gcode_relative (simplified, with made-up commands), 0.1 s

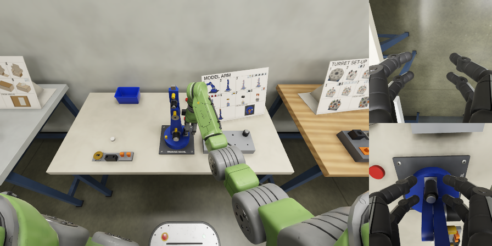R 605 -29 115, -1 11 -99, -100 0 1, 39, tips 19 -28 146, 18 27 147, -18 28 147, -18 -28 146. L 186 604 202, 0 -1 -100, -100 0 0, 58, tips 18 37 146, 18 -37 147, -18 -37 147, -18 37 147. Base. Head 0 52. Camera 108 2 798, 61 -1 -79, -1 -100 0

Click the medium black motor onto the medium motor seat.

T1 G91 G1 X0.0 Y-18.7 Z3.2 A0.0 B-0.1 C3.8 S42.6
T2 G91 G1 X0.0 Y0.0 Z0.0 A0.0 B0.0 C0.0 S58.3
